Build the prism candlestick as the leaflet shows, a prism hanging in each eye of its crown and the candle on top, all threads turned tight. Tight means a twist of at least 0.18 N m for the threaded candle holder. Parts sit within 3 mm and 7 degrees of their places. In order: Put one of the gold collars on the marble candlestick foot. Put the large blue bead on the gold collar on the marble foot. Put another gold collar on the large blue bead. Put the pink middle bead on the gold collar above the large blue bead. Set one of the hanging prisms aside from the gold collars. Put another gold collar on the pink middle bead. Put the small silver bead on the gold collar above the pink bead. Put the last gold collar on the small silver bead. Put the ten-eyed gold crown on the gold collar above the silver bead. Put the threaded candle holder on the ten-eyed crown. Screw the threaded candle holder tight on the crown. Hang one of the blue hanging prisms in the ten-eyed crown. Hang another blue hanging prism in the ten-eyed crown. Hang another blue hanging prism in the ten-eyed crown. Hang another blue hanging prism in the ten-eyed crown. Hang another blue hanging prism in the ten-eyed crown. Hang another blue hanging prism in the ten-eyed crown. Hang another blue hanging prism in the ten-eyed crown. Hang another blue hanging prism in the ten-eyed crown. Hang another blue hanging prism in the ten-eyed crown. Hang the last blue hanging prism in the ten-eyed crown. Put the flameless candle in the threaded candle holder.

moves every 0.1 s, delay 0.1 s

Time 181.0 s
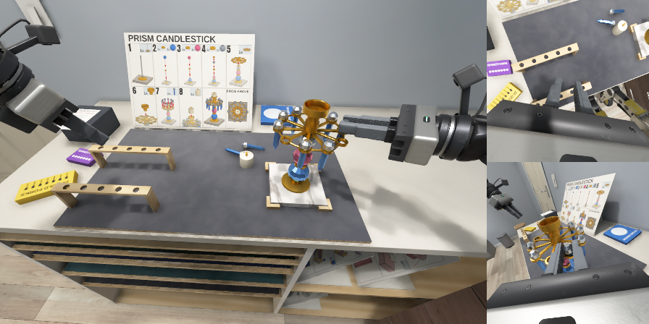C544 R548552331419520555556500583018e630533239 L434557326524591535582500442024e374531256 E503544

hold
R500500500
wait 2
R509490494 L519508512500509500506
R518481488499501500500 L538515525501518500500e514507539
R522483487497502497500 L546518529501522500500
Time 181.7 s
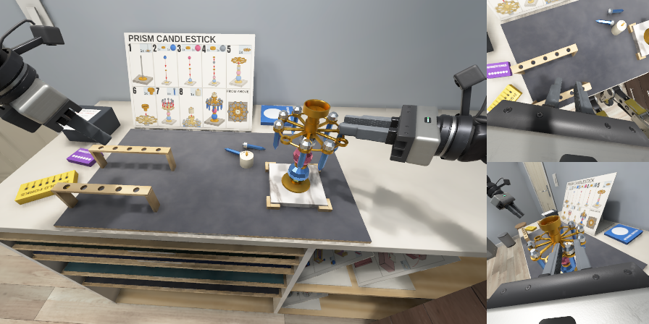C544 R550551330418520554555500583024e631532238 L437558328526590534578500438030e376532260 E503544

R521489488494504494500 L544517528502522500500
R519499491489507490500 L540517525502520500500
R519507494485509487500 L537515523501518500500
R520511494482511485500 L538514524501518500500
R523513493480513482500 L541516526502520499500
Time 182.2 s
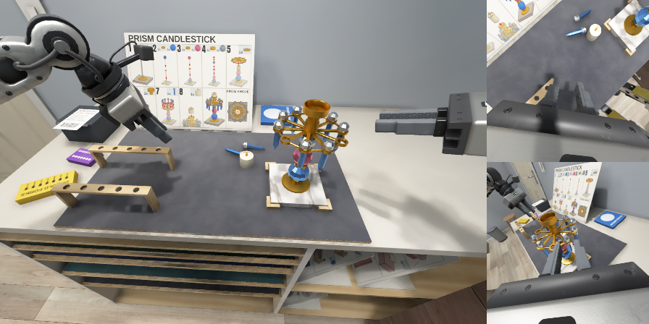C544 R561548324428540557564504577024e631530227 L460568343537590522548502413030e389537283 E503544

R525514492479514481500 L543517527502521499500
R525513492479515481500 L543518527502521500500
R526512491480515481500 L543518527502521500500
R526512489479514481500 L543517528502521500500
R519509491483511485500e497493521 L540516526502520499500
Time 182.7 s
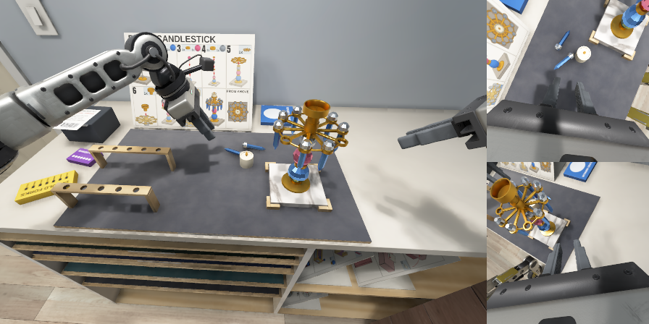C544 R575555319465580548583504555024e631528233 L484577357544589508510504401030e412542300 E503544

R508504496 L535516523501518499500
L530516520501516500500
L522522514502511500500
L513528508502505500500
L504521504501502500500
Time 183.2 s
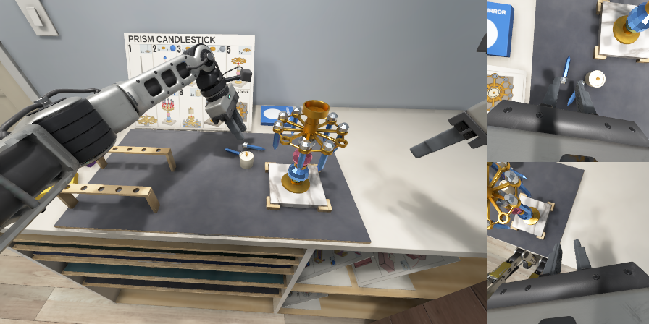C544 R580557317480590538589500546024e630527239 L502587369545589495478505403030e442542308 E503544

L501507502
hold
R500500500
hold
hold
hold
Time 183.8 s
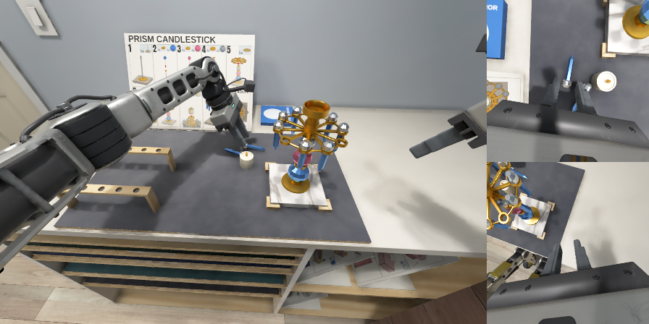C544 R580557317480590538588500547024e630527239 L504593370545589495477506403030e446543308 E503544

hold
L499499501
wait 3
L501508499500499500500
L501515499
L500514500
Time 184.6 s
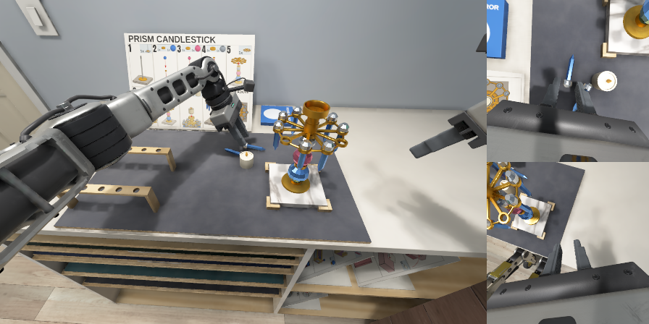C544 R580557317480590538588500547024e630527239 L504594370545589495477506403030e446544308 E503544

L500509500
L500505500
L500503500
hold
hold
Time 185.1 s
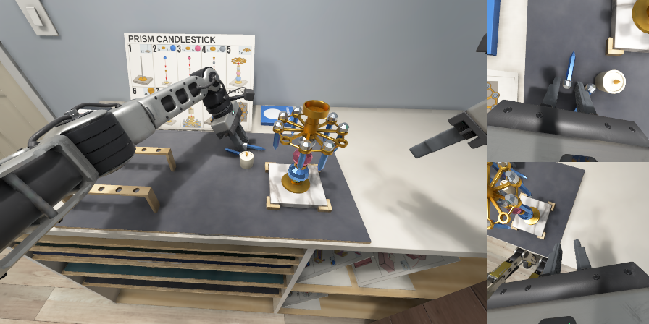C544 R580557317480590538588500547024e630527239 L504598370545589495478506403030e447546308 E503544

L500500500500499500480
hold
L500500500
hold
hold
hold
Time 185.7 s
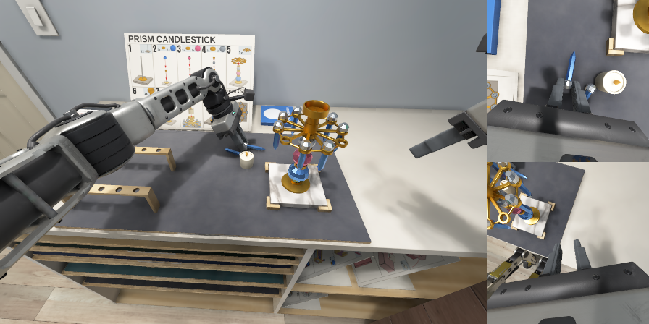C544 R580557317480590538588500547024e630527239 L504599370545589495478506403018e447546308 E503544

L499483499500502500500
L497467496502504501500
L493467488507507502500
L490476480511512503500
L488478477513514504500
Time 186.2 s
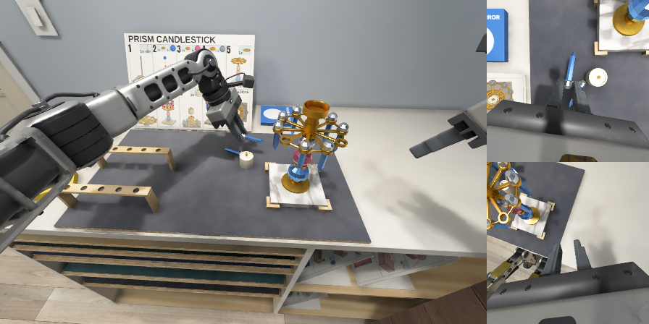C544 R580557317480590538588500547024e630527239 L501587366543590499470513405018e439543308 E503544

L488474471516517505500
L488470465520520506500
L492467462521522506500
L498466462521522506500
L504465463521522507500
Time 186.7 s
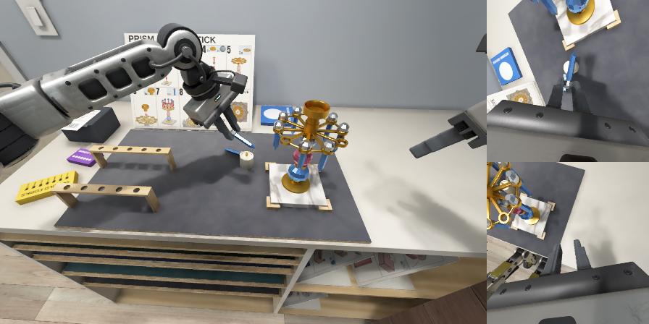C544 R580557317480590538588500547024e630527239 L496571348537591518437538432018e417538303 E503544

L507464463521522507500
L509463463521522507500
L511464464521522506500
L518466466521521506500
L525468469521521506500
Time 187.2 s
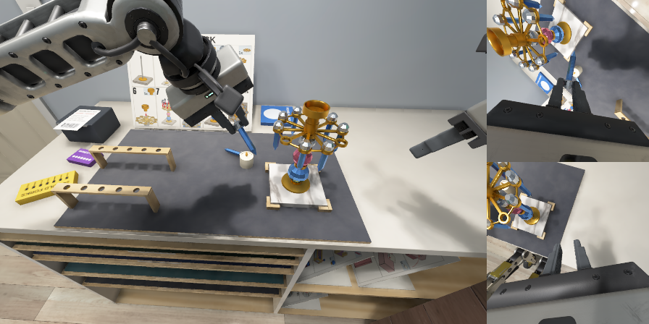C544 R580557317480590538588500547024e630527239 L501551328538584539414547482018e411528301 E503544

L532470471521522507500
L537472474521522507500
L543476479521521506500
L546481486521521505500
L549488496521522506500
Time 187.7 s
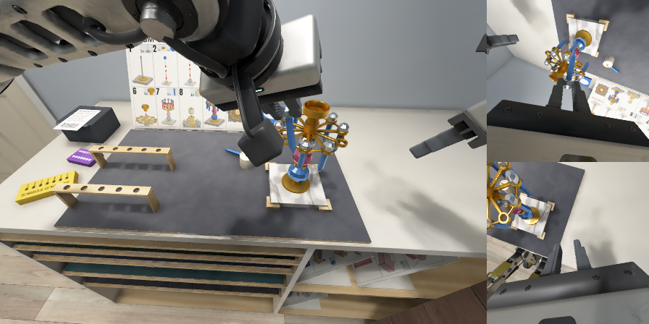C544 R580557317480590538588500547024e630527239 L521536313548570554412532536018e425515305 E503544

L552494505521522506500
L548498516521521505500
L540502524520520505500
L524509520513513503500
L509516510505505501500
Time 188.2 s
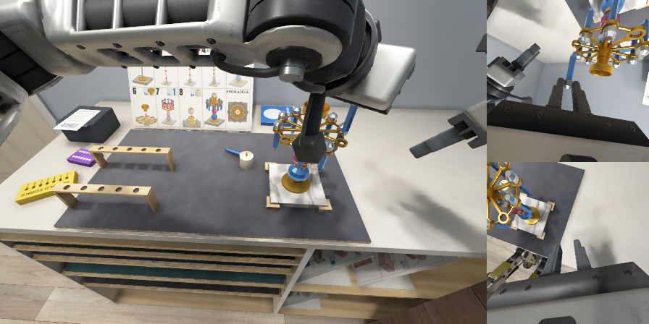C544 R580557317480590538588500547024e630527239 L545534320562554556433501574018e441513307 E503544

L501512504
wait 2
L500500500
hold
L501502501
L502504502500500499500
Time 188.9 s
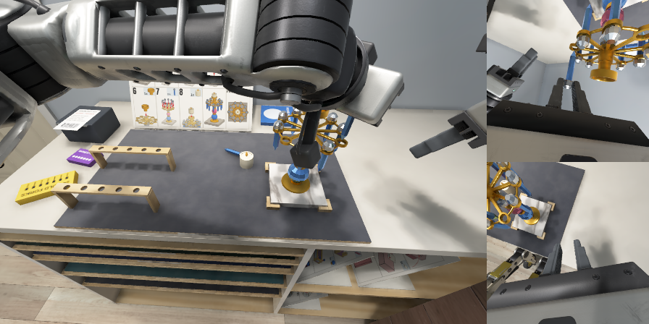C544 R580557317480590538588500547024e630527239 L547538321563553556434499575018e442516308 E503544

L501508501
L500512500
L500518500
L500522500
L500524500
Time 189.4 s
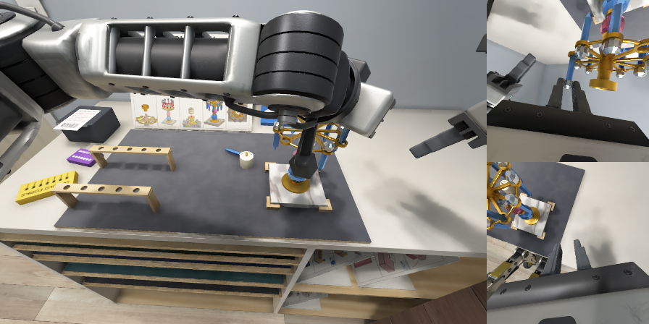C544 R580557317480590538588500547024e630527239 L547544322564553556434500575018e442519308 E503544

L500523500
L500516500
L500507500499500500510
L500503500499500500506
L499501501500500500500
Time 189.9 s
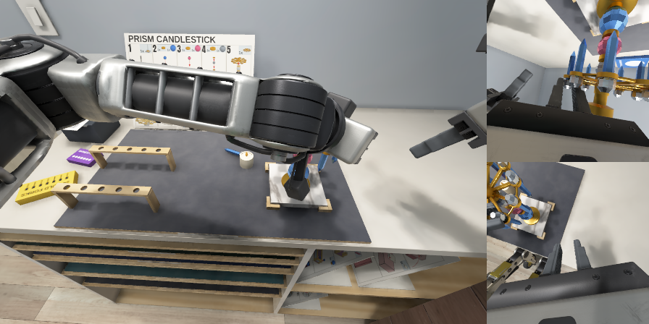C544 R580557317480590538588500547024e630527239 L547553322564553556434501575028e442525309 E503544

hold
hold
hold
L503486497
L506472495
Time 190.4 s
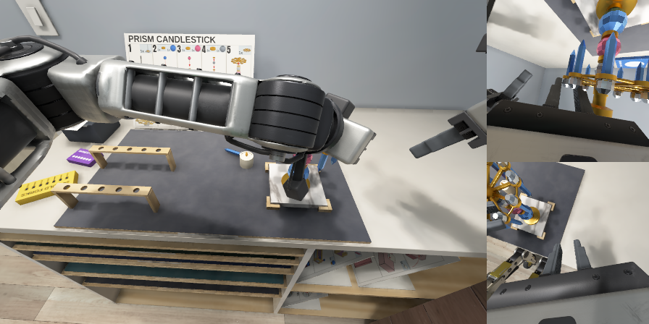C544 R580557317480590538588500547024e630527239 L547553322564553556434501575024e442525309 E503544

L505468496497496500500
L499470502494492500500
L484475514488485499500
L469481526483478498500
L461490534482475498500
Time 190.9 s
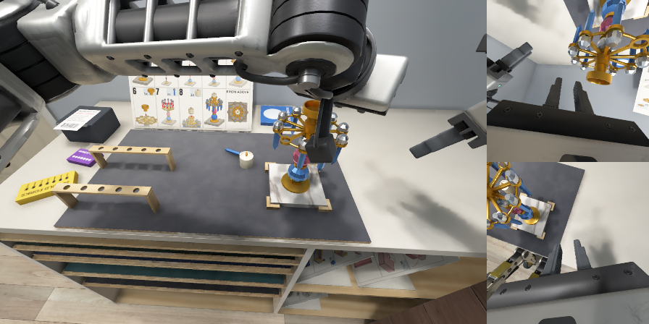C544 R580557317480590538588500547024e630527239 L544537325554560558422511562024e444515308 E503544

L459499535481475499500
L459503535481475499500
L459506534481475499500
L463514530481475498500
L467523526482475498500
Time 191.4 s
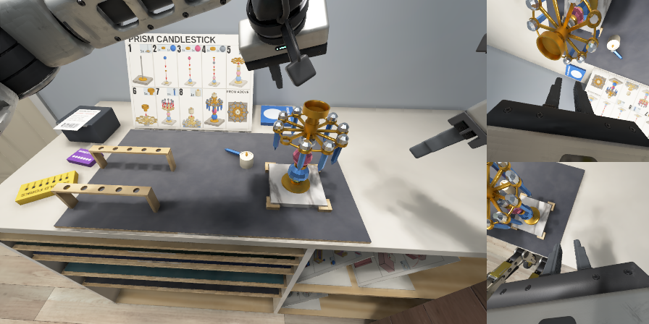C544 R580557317480590538588500547024e630527239 L521538344529580552404527511024e437514307 E503544

L472534521482475499500
L475542518481475499500
L478546516481475499500
L478547515482475499500
L479547514482475499500
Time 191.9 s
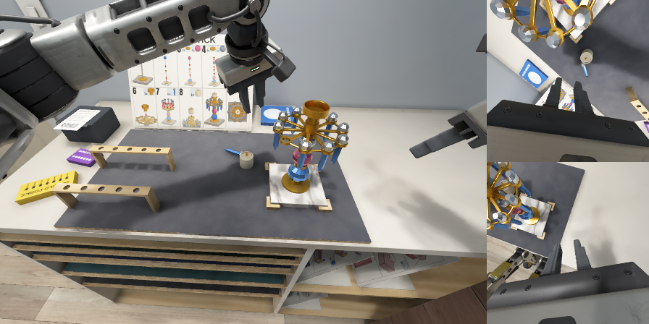C544 R580557317480590538588500547024e630527239 L507559355510595529413523455024e437522308 E503544

L479547514481475498500
L480546513481475498500
L482545512483477499500
L488544509489485499500
L493539506495492500500
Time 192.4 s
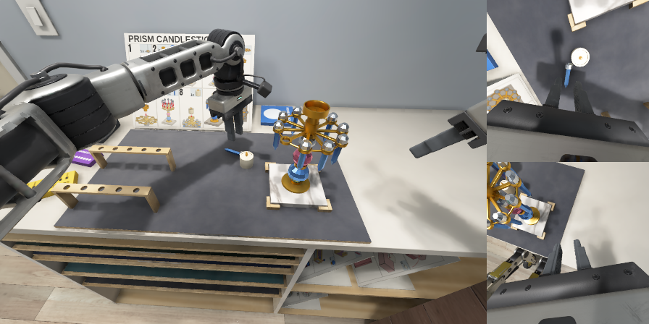C544 R580557317480590538588500547024e630527239 L496585362506600498444502417024e444534309 E503544

L497523503498497500500
L500507501
hold
hold
L499508500
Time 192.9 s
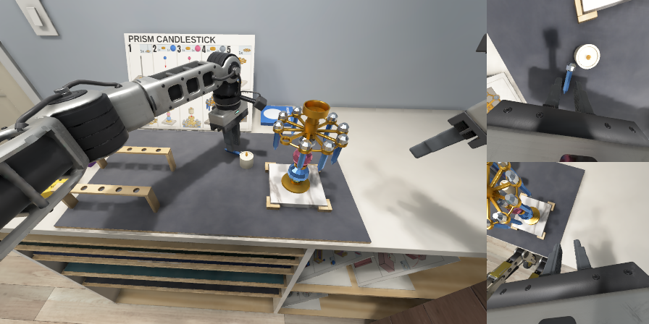C544 R580557317480590538588500547024e630527239 L495593363507600495447500415024e447539309 E503544

L499515500500499500500
L499514500
L500509500
L500505500
L500502500
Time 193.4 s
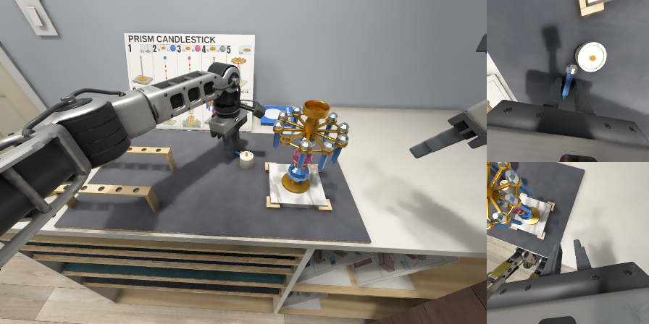C544 R580557317480590538588500547024e630527239 L495599363507600495448500415024e447541309 E503544

hold
L500500500500500500476
hold
hold
hold
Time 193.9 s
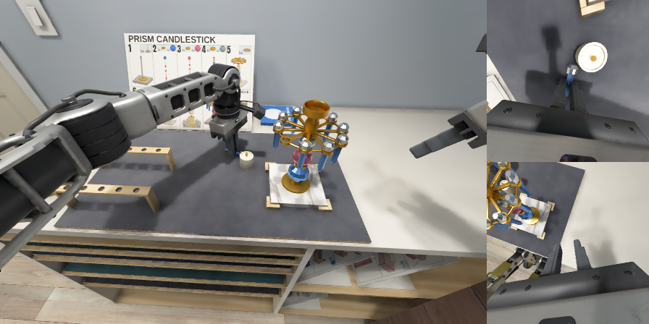C544 R580557317480590538588500547024e630527239 L495600363507600495448500415009e447542308 E503544

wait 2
L498498502
L495496503
L490497505
L487499508
L489501507
L493502504
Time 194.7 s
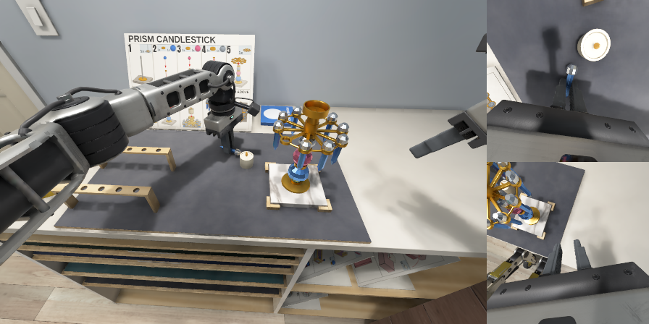C544 R580557317480590538588500547024e630527239 L491598365507600495448500415009e446541309 E503544

L496503502
L498502501500500500521
hold
hold
hold
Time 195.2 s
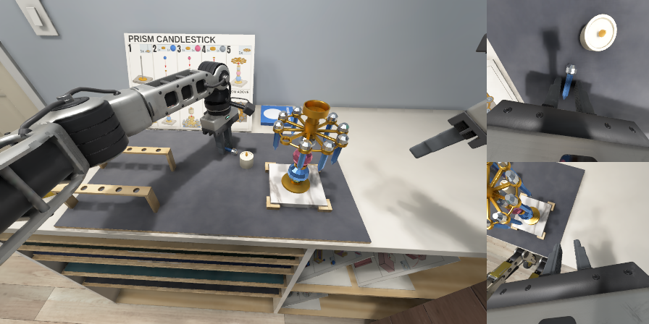C544 R580557317480590538588500547024e630527239 L489599367507600495448500415026e446541309 E503544

hold
hold
L511500494501500502500
L520500488502500503500
L518499489502500502500
L509500494
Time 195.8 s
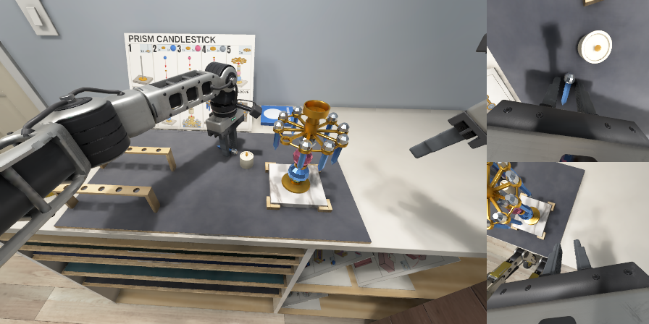C544 R580557317480590538588500547024e630527239 L493599364505600497448500415030e447541309 E503544

L504500498
L502500499
hold
L500500500500500500479
hold
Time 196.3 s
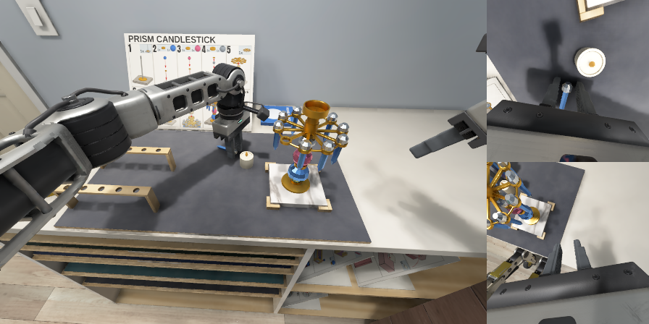C544 R580557317480590538588500547024e630527239 L496599362504600498448500415030e447541309 E503544

hold
L499500500
hold
hold
hold
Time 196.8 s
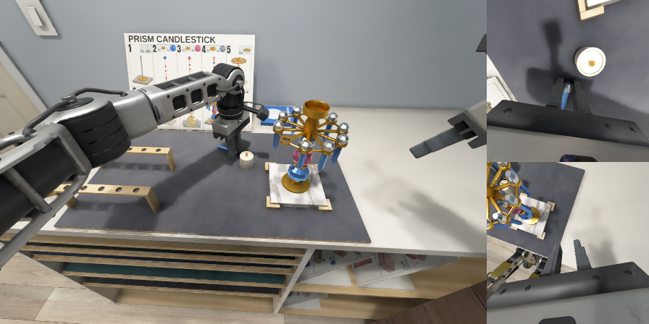C544 R580557317480590538588500547024e630527239 L496599362504600498448500415018e447541309 E503544

L500482498499500499500
L501464493498499496500
L505459481496496485500
L509461468492493475500
L510460462490492470500
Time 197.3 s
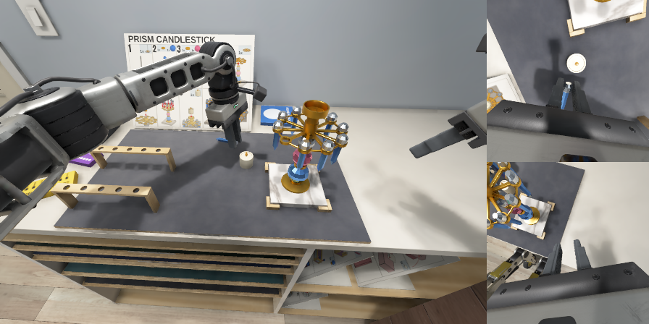C544 R580557317480590538588500547024e630527239 L497587358515599495450503413018e439538309 E503544

L511459461490492469500e454521485
L511458463490492469500
L512456465489492469500
L515454466489492469500
L518453469490492469500
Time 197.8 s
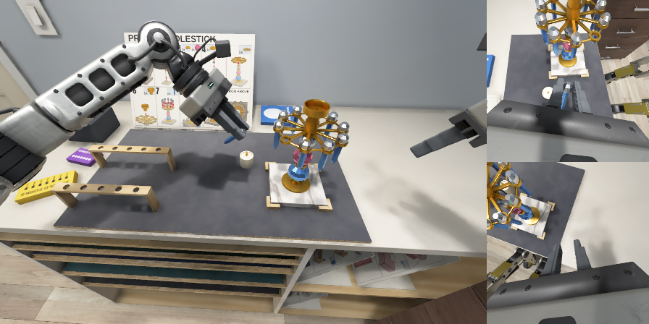C544 R580557317480590538588500547024e630527239 L503561336571569485471510405018e415547300 E503544

L523453474490492469500
L528454479490492469500
L533459485490492468500
L534468490491492470500
L523487495494495481500
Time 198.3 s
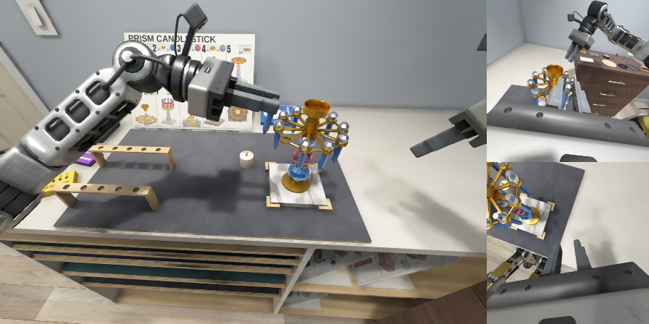C544 R580557317480590538588500547024e630527239 L516539324597522489488504401018e410560293 E503544

L510505499497498492500
L503508500
L501504500
hold
hold
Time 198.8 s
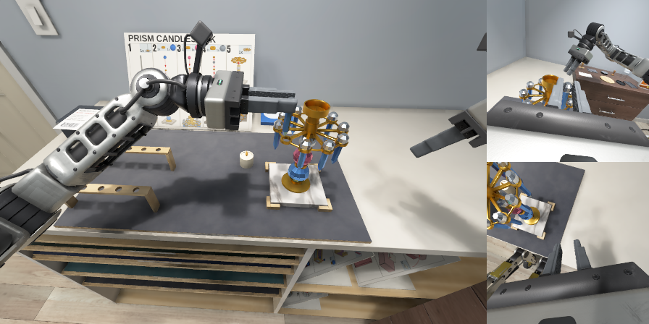C544 R580557317480590538588500547024e630527239 L522537323600503493493500400018e414568291 E503544

L502503501
L503506501
L502510500
L501513500
L500518500
L500522500
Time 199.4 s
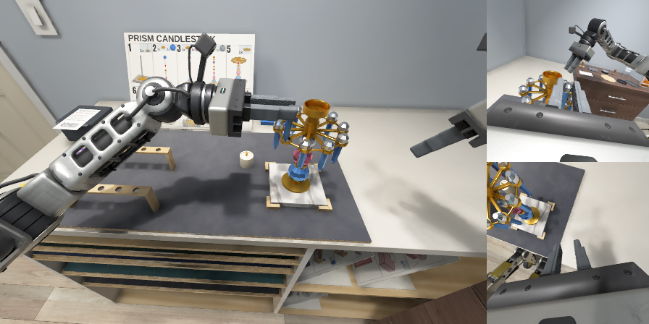C544 R580557317480590538588500547024e630527239 L523541323600504493493500400018e415570290 E503544

L500524500
L500523500
L500515500501500501500
L500507501501500501510
L500503501500500500506
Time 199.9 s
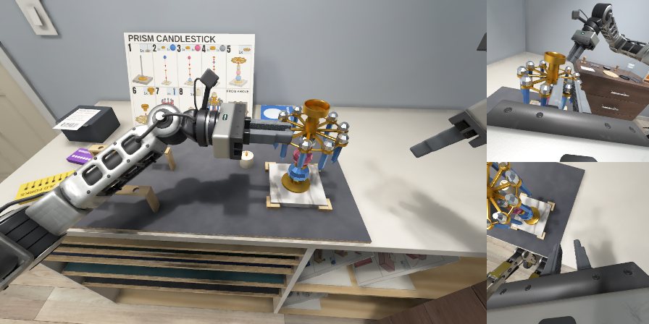C544 R580557317480590538588500547024e630527239 L523552323600504493493500400018e415575285 E503544

hold
hold
hold
hold
L487490501
L475483503500499501500
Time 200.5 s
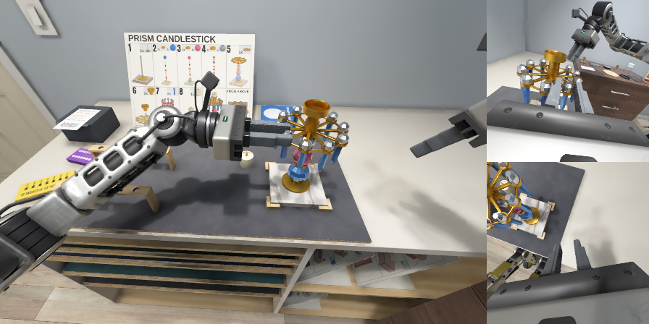C544 R580557317480590538588500547024e630527239 L523553323600504493493500400024e415576285 E503544

L474495512500497507500
L480513523499495514500
L484531535498492522500
L486544542498489527526
L486549544498488529500
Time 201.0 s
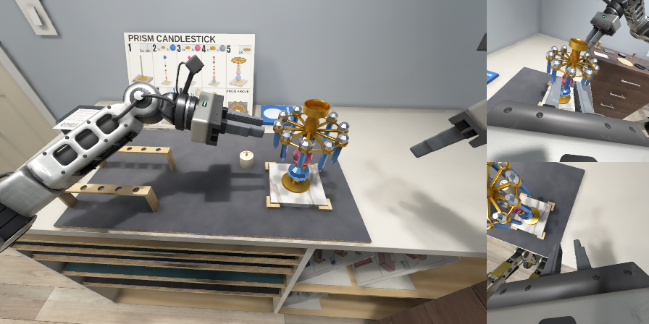C544 R580557317480590538588500547024e630527239 L511559336596529503504498400026e407566287 E503544

L486549541498488528500
L490547530499492520500
L494542517500496511500
L497526506500498504500
L500508501500499501500
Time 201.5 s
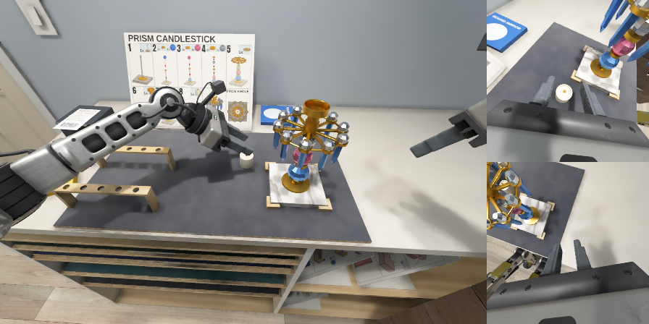C544 R580557317480590538588500547024e630527239 L505584352577562515519500402050e411559294 E503544

hold
hold
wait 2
L500507500
L500515500
L501519500
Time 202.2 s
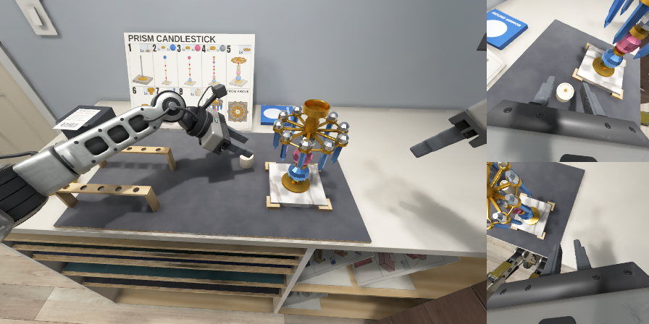C544 R580557317480590538588500547024e630527239 L506584352577562515519500402050e412560294 E503544

L501517500
L500513499
L500509500
L500505500
L500502500
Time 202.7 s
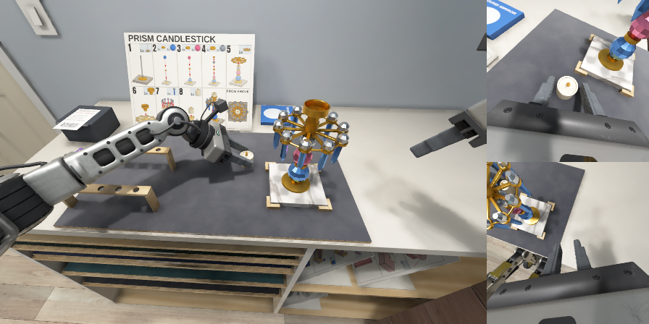C544 R580557317480590538588500547024e630527239 L506593352577562515519500402050e413564292 E503544

hold
L500500500500500500479
L500500500
hold
hold
